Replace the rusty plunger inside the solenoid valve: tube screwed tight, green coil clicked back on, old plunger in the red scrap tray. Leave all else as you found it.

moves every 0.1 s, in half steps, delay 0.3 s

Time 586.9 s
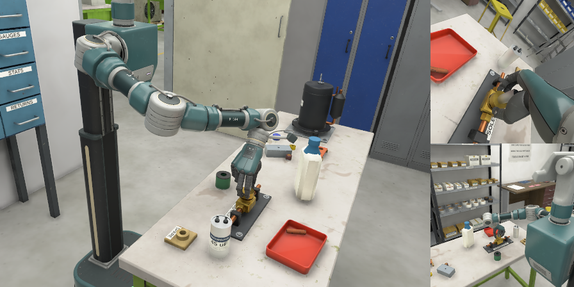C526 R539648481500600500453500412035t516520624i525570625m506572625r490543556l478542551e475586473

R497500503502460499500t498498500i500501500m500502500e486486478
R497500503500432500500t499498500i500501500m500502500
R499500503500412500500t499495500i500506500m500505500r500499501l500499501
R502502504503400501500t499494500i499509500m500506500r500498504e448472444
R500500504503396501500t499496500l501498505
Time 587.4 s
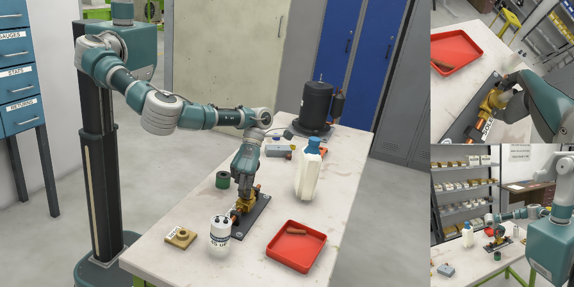C526 R538648481500600499480500402041t516518624i525573626m507575626r490543556l478542551e471584469

R499500503500396500500i499503500r500499507l500499503
R499500503499396498500l501499506e429476449
R499500503502396499500i500499500r500500504
R499500503502396499500r500500502l501499504e434474462
R499500503502400499500r500500502l500500502
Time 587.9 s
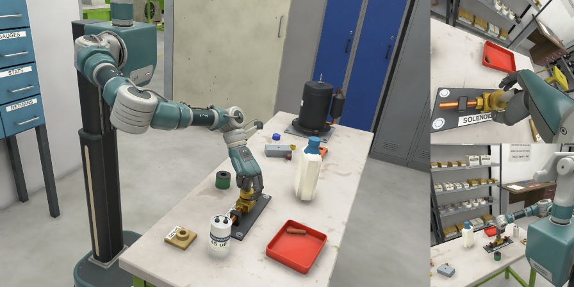C526 R539649481499600500561500421053t515513624i524581626m507580626r490541562l478540555e459579457

R499496503502416499500l500500501e473460484
R501496502504434498500
R501496502502442499500
R498498501501444497500
R500498500501448497500
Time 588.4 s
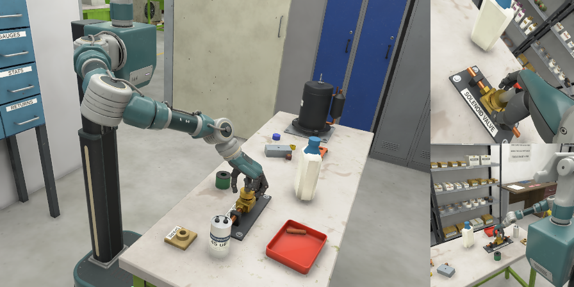C526 R538649481499600499600501498053t515513624i524581626m507581626r490541566l479539559e445570448

R500500500499450498500
R499500503498448501500e497552503
R500498504498440501500e497572508
R497500503500426500500e515580519
R497500503500416500500
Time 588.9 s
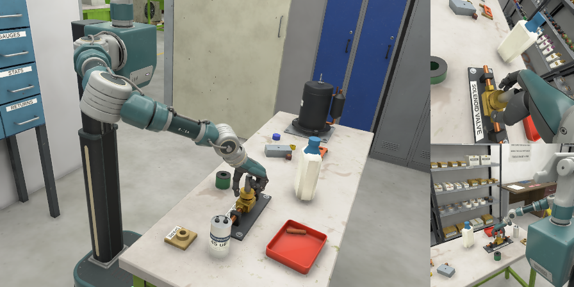C526 R539649481500600500589500546053t515513624i524581626m507581626r490541566l479539559e445568448

R499500503500406500500
R502498504500398500500
R500498504500396500500
R499498503500396500500
R496498502498394501500e604484593
